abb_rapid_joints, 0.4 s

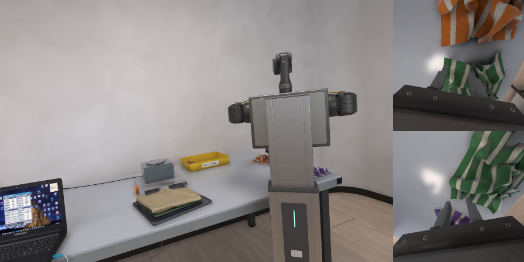R joints 84 -4 -108 77 -71 -2 92, 498 12 59, 0 0 -100, 98 -18 0, 35. L joints 87 0 -128 54 -57 18 5, 622 109 35, 0 0 -100, 56 -83 0, 48. Torso joints 761. Base. Camera -1227 19 545, 93 36 -12, 35 -93 -11
T_ROB_R: MoveAbsJ [84.3,-4.3,-108.2,77.2,-71.4,-1.6,92.5], vmax, fine, tool0;
T_ROB_R: g_MoveTo 35.0;
T_ROB_L: MoveAbsJ [87.2,-0.4,-127.6,54.5,-56.6,18.4,5.1], vmax, fine, tool0;
T_ROB_L: g_MoveTo 48.2;
Set_torso [760.9];
Set_base [0.0,0.0,0.0];

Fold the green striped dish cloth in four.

T_ROB_R: MoveAbsJ [81.6,-4.3,-105.8,73.7,-73.1,-3.7,105.7], vmax, fine, tool0;
T_ROB_L: MoveAbsJ [86.8,-0.7,-127.8,53.8,-56.4,18.5,4.9], vmax, fine, tool0;
Set_base [-0.3,0.0,0.0];
